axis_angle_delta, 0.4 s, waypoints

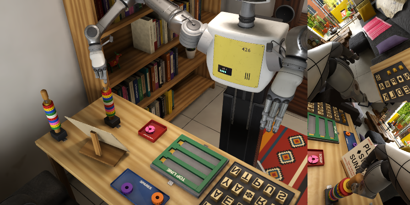R 363 -591 1103, -2 0 -100, 72 70 -1, 12, tips 15 30 134, 17 69 135, 7 48 68, -11 47 60. L 498 248 1339, 0 0 -100, -100 0 0, 104, tips 9 10 133, 25 -112 135, 6 -113 135, -11 -113 131. Base. Camera 1267 375 1990, -62 -46 -63, -55 83 -7

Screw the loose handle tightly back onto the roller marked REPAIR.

right position: 0.4 -0.2 0.0; rotation: 0.00 -0.04 -1.00 33.7; gripper: 0.0; thumb: 0.1 1.6 -0.5; index: 0.2 -1.5 -0.5; middle: 0.0 0.0 0.0; ring: 0.0 0.0 0.0
left position: 0.2 -0.1 -0.1; rotation: -0.84 -0.51 -0.20 0.1
base: 0.1 0.0 0.1
